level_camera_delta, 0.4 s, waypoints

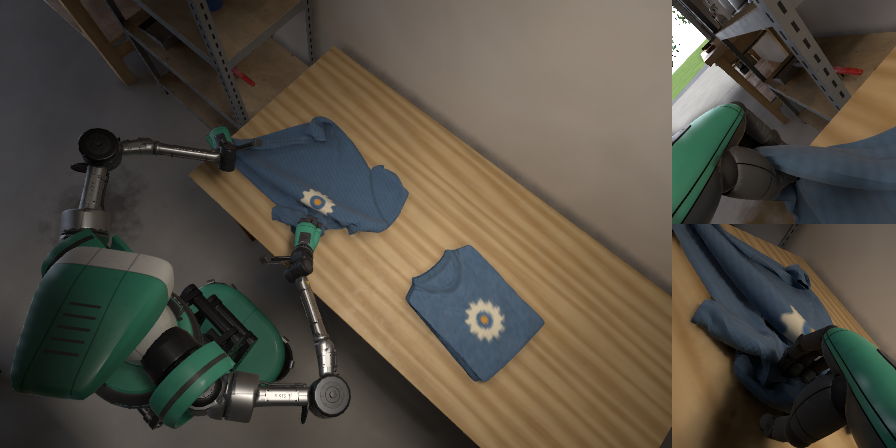R -99 1244 369, 2 97 26, 12 -26 96, 49, tips 15 15 125, 21 79 125, 4 79 125, -13 80 122, -28 82 109. L -374 1236 697, -11 97 23, 42 25 -87, 0, tips 17 -40 125, 22 -53 126, 4 -47 125, -12 -47 122, -28 -49 109. Base. Camera 2077, 0 95 31, 100 0 0

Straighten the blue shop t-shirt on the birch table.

R500507500500500500495t501504500i500497500m500499500r500495500l500496500 L500500500t505455471i496530484m501511493r500500500 B500500500
